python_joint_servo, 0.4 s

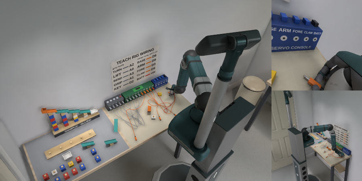R joints 34 77 97 -35 29, 529 -281 -4, 26 17 -95, 55 -83 0, 0, tips 18 35 105, 19 56 108, 7 44 66. Torso joints 796. Base. Camera -348 838 1449, 53 -45 -71, -63 -77 1
arm.servo_j([0.593, 1.345, 1.700, -0.614, 0.497])
arm.gripper.move(0.000)
arm.move_thumb(0.018, 0.035, 0.105)
arm.move_index(0.019, 0.056, 0.108)
arm.move_middle(0.007, 0.044, 0.066)
torso.move(0.796)
base.move(0.000, 0.000, 0.000)

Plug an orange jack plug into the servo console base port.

arm.servo_j([0.593, 1.339, 1.708, -0.616, 0.497])
arm.move_thumb(0.018, 0.038, 0.104)
arm.move_index(0.020, 0.050, 0.104)
arm.move_middle(0.007, 0.045, 0.064)
